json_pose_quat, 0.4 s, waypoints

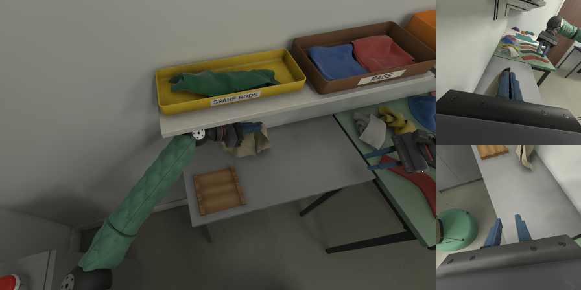R 608 -317 149, 23 64 -73, 97 -17 16, 29. L 791 11 198, 4 -97 -22, -100 -4 0, 2. Base. Camera 417 211 748, 52 -9 -85, -21 -98 -3
{"right": {"position": [0.608, -0.317, 0.149], "rotation": [0.175, -0.693, -0.620, -0.323], "gripper": 0.029}, "left": {"position": [0.791, 0.011, 0.198], "rotation": [0.433, 0.564, -0.542, 0.449], "gripper": 0.002}, "base": [0.000, 0.000, 0.000]}

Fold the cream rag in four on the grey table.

{"right": {"rotation": [0.177, -0.689, -0.624, -0.322]}, "left": {"gripper": 0.000}}
